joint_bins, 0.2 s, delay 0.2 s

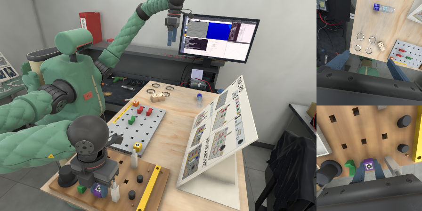R joints -23 99 41 107 103 -104 -64, 604 -619 1112, 0 0 -100, 100 -5 0, 25. L joints 151 32 -116 94 -40 98 -126, 633 111 1401, 0 0 -100, 0 -100 0, 110. Torso joints 554. Base. Camera 817 -861 1581, -20 83 -52, 96 27 6

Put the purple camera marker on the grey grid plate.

129 129 128 127 129 127 128 32 128 128 128 128 128 128 128 255 128 128 128 128
